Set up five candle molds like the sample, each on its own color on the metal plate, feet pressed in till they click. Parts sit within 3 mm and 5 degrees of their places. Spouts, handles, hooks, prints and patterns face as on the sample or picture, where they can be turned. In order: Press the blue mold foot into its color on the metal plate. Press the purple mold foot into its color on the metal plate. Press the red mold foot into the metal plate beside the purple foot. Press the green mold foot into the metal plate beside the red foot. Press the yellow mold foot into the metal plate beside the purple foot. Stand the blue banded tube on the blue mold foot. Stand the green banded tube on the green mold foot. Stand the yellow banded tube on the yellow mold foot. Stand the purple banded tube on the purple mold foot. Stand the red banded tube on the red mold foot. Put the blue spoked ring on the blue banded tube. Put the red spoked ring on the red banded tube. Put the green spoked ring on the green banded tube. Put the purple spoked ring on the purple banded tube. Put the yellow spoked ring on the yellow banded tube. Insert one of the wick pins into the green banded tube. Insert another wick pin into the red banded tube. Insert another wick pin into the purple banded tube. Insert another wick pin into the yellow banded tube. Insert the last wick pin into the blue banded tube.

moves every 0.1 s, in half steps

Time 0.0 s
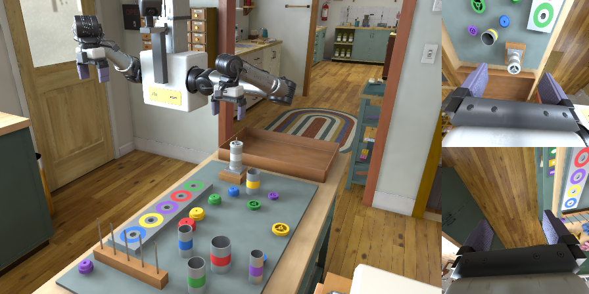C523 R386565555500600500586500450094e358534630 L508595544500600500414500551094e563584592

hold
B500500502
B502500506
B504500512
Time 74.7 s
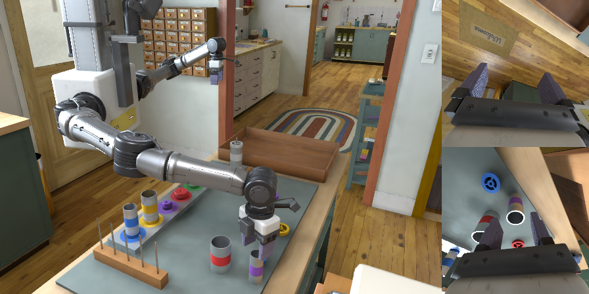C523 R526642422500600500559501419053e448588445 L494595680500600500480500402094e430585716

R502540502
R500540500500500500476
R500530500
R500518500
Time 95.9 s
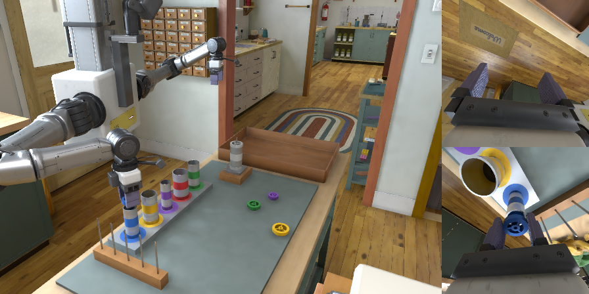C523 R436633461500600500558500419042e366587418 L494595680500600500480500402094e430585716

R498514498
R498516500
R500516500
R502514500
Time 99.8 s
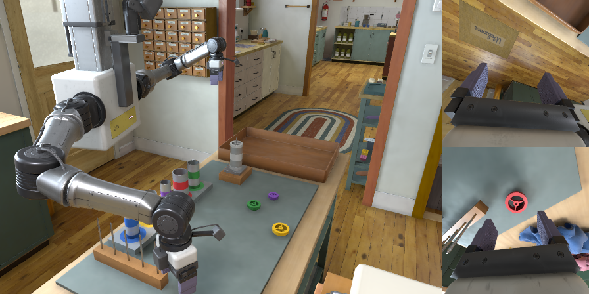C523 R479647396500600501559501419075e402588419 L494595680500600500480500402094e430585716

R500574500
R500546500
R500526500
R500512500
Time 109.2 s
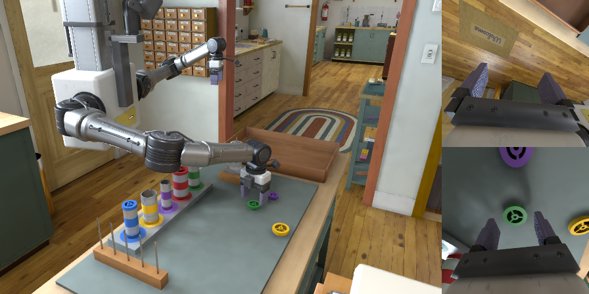C523 R532659506500600500577500436065e463595465 L494595680500600500480500402094e430585716

R500512500
R500522500
R498532502
R500532500500500500477
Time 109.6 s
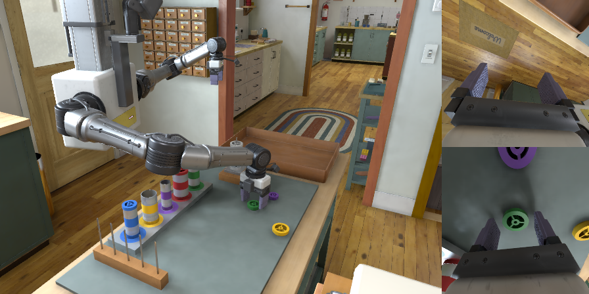C523 R531664507500600500577500436065e463597466 L494595680500600500480500402094e430585716

R500524500
R500514500
hold
R500502500
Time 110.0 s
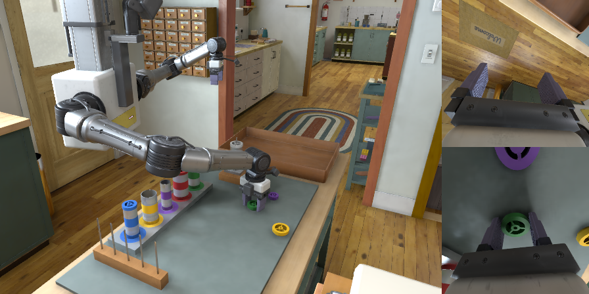C523 R531666507500600500577500436047e464599466 L494595680500600500480500402094e430585716

hold
hold
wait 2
R500492500
R500482500
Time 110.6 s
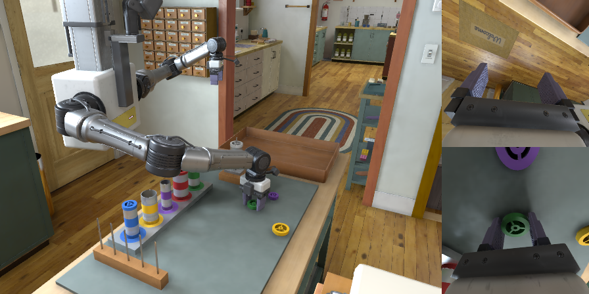C523 R531665507500600500577500436046e464599466 L494595680500600500480500402094e430585716

R500470500
R500464500
R500466498
R500476498
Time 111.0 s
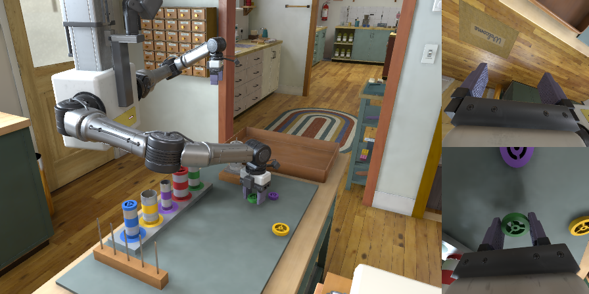C523 R531659507500600500577500436046e463595465 L494595680500600500480500402094e430585716

R500488500
hold
hold
hold
B500501500
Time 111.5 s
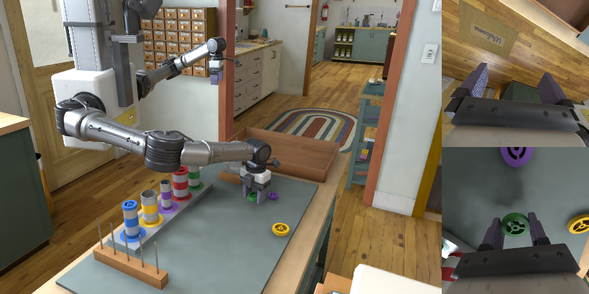C523 R531658507500600500577500436046e463594465 L494595680500600500480500402094e430585716

B502509500
B506523500
B510538500
B513549500
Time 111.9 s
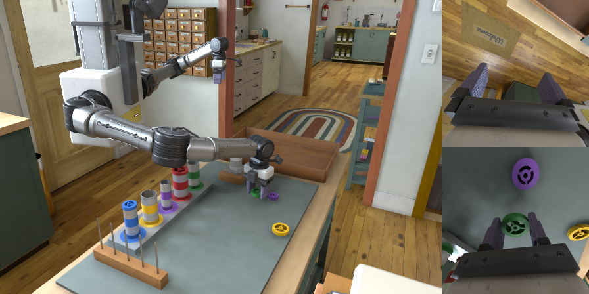C523 R536658517500600500577500436046e467594473 L499595690500600500480500402094e434585724

B514551500
B513546500
B509534500
B504517500
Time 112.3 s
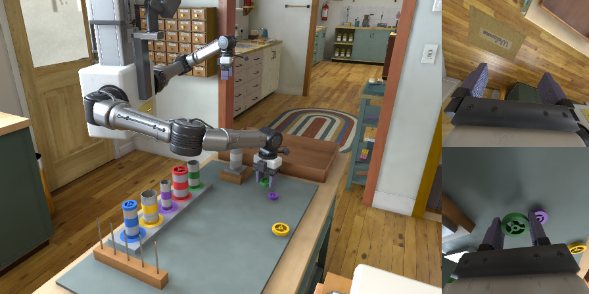C523 R545658534500600500577500436046e476594491 L507594707500600500480500402094e443585742

hold
hold
hold
R502500504502500500500
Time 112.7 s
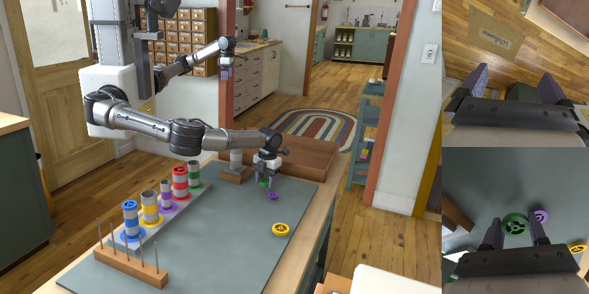C523 R544658532500600500577500436046e476594491 L507595706500600500480500402094e443585743

hold
hold
R500482498
R494464501498498500500
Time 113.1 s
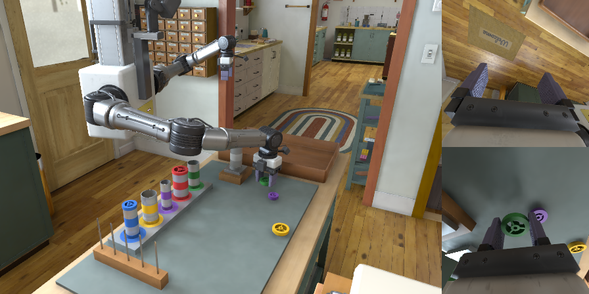C523 R544655533500600500577500436046e476594491 L507595706500600500480500402094e443585743

R470448503498488500500
R439444501500474500500
R421448501500466500500
R413456502500464502500
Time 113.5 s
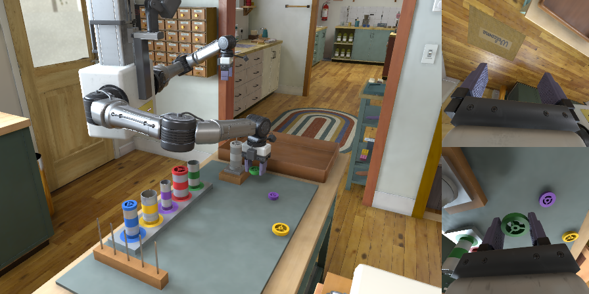C523 R532644533501600499588499452046e471587482 L507595706500600500480500402094e443585743

R411464504500464502500
R411468504500462502500
R411472504500462502500
R411472504502462502500
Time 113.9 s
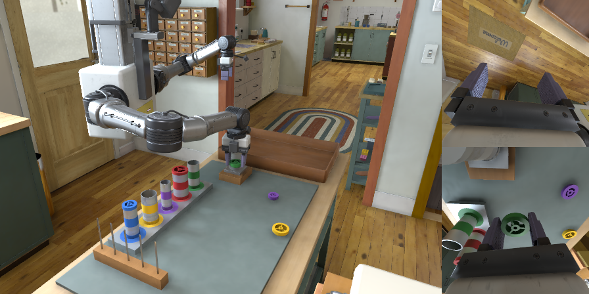C523 R513638534501600499597499477046e463583472 L507595706500600500480500402094e443585743

R411474504502462502500e460478463
R409478502500462502500e461478468
R411480502500462502500e465488472
R411480504500462502500
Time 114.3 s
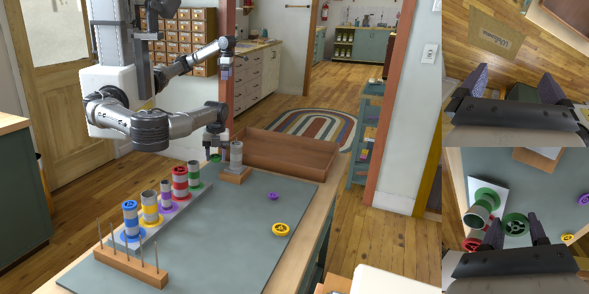C523 R497634534500600500600500501046e454579465 L507595706500600500480500402094e443585743

R411484504500464500500
R413490504500464500500
R427496504500470502500
R445504502500476502500
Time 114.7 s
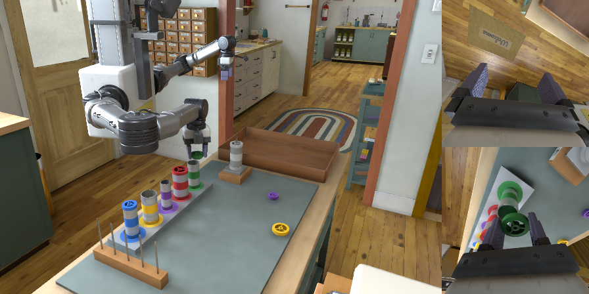C523 R479631535501600500597500525046e448579460 L507595706500600500480500402094e443585743

R470510501
R488514501500494500500
R498512500
hold
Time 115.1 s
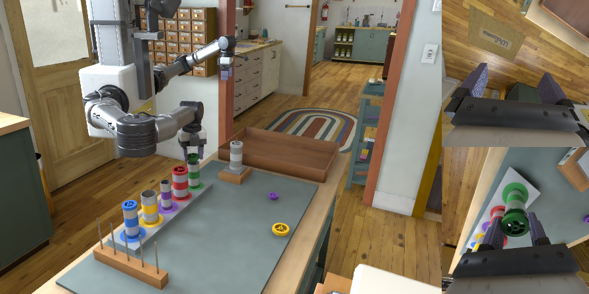C523 R475634535500600499595500532046e447580459 L507595706500600500480500402094e443585743

R500502500
hold
hold
R500508500502500502500
R500514500
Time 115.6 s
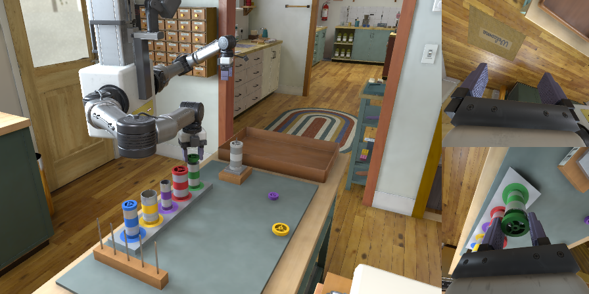C523 R475635535499600500595500532046e447581459 L507595706500600500480500402094e443585743

R500518500
R500516500e502500502
R500512500
R500508500
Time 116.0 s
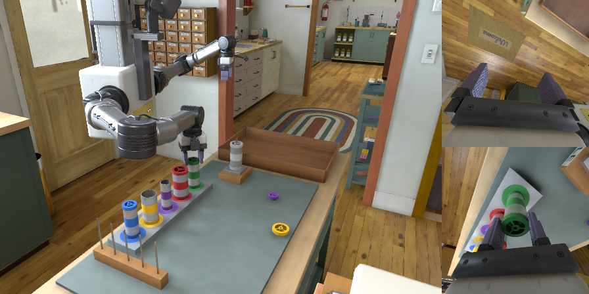C523 R475638535499600500595500532046e447582459 L507595706500600500480500402094e443585743

R500506500
hold
hold
R500502500500500500515
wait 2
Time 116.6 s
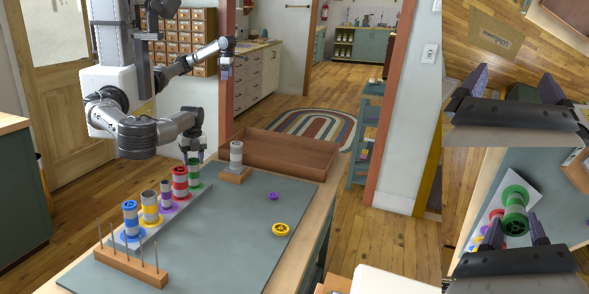C523 R475638535500600500595500532050e447582459 L507595706500600500480500402094e443585743

hold
hold
hold
R500490500
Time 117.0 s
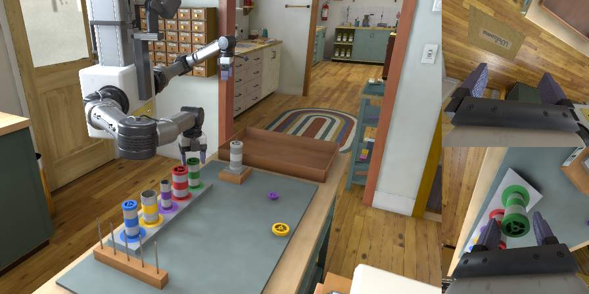C523 R475638535500600500595500532061e447582459 L507595706500600500480500402094e443585743

R500474500
R519462496
R551458490
R580468485500502500497
